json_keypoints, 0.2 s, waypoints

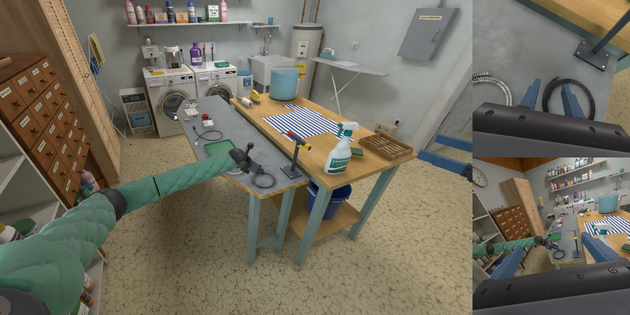R 657 -288 1251, 58 81 -7, 81 -59 -2, 110. L 954 170 846, 65 -35 -68, -48 -88 0, 40. Camera 146 26 1508, 77 25 -59, 31 -95 0
{"right": {"points": [586.4, -384.7, 1259.6, 603.9, -249.5, 1252.6, 709.1, -325.8, 1249.4]}, "left": {"points": [876.6, 212.1, 927.3, 939.8, 143.7, 845.8, 968.4, 196.6, 845.8]}}

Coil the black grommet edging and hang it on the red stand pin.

{"right": {"points": [586.0, -385.0, 1259.7, 603.5, -249.8, 1252.7, 708.7, -326.2, 1249.6]}, "left": {"points": [882.2, 209.2, 911.9, 943.8, 140.7, 829.2, 972.8, 193.4, 829.2]}}
